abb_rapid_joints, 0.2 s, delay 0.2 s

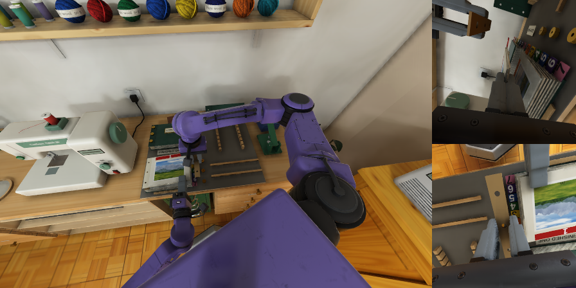R joints 85 46 91 120 -58 -109 132, 414 -125 903, -1 0 -100, 40 92 -1, 20. L joints 4 29 109 117 119 -58 -160, 394 -42 841, 92 -40 0, -4 -8 -100, 4. Torso joints 719. Base. Head -31 54. Camera 113 -38 1425, 50 -31 -81, -52 -85 0
T_ROB_R: MoveAbsJ [85.3,46.4,90.9,119.5,-58.4,-109.2,131.9], vmax, fine, tool0;
T_ROB_R: g_MoveTo 20.0;
T_ROB_L: MoveAbsJ [4.4,28.5,108.9,116.5,119.3,-57.8,-160.3], vmax, fine, tool0;
T_ROB_L: g_MoveTo 3.7;
Set_torso [718.8];
Set_base [0.0,0.0,0.0];
Set_head [-31.3,53.8];

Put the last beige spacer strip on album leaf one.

T_ROB_R: MoveAbsJ [82.7,22.9,89.9,97.9,-63.1,-106.5,132.6], vmax, fine, tool0;
T_ROB_R: g_MoveTo 11.7;
T_ROB_L: MoveAbsJ [4.4,28.6,108.8,116.7,119.3,-57.8,-160.3], vmax, fine, tool0;
T_ROB_L: g_MoveTo 0.0;
